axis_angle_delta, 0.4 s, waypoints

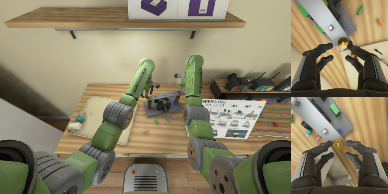R 621 -279 1019, 0 -1 -100, 88 -47 0, 35, tips 18 -25 146, 18 25 147, -18 24 146, -18 -23 146. L 592 -12 1018, 0 -3 -100, -89 46 -1, 35, tips 19 26 147, 18 -25 146, -18 -24 146, -18 25 146. Base. Head 0 52. Camera 110 -1 1611, 61 0 -79, 0 -100 0

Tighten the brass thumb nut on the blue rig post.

right position: 0.0 0.0 0.0; rotation: -0.02 -0.08 -1.00 0.2; gripper: 3.3; thumb: 0.0 0.1 0.0; index: 0.0 0.0 0.0; middle: 0.0 0.1 0.0; ring: 0.0 -0.1 0.1
left position: -0.1 -0.1 0.8; rotation: 0.12 -0.19 -0.97 0.1; gripper: 3.2; thumb: 0.0 -0.3 -0.1; index: 0.0 0.0 0.0; middle: 0.0 0.0 0.0; ring: 0.0 0.0 0.0
base: 0.0 0.0 0.0
